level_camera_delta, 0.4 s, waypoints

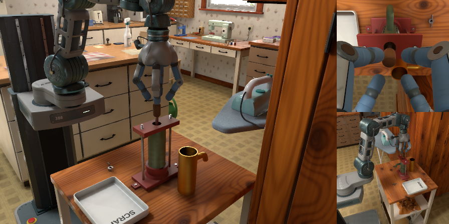R -26 273 760, 0 100 0, 100 0 -6, 42, tips 0 -30 157, 30 0 157, 0 31 158, -30 0 158. Camera 564, 1 40 92, 100 -2 0

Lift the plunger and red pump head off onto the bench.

R496535494500500500492t500504500i496500500m500495500r505500500
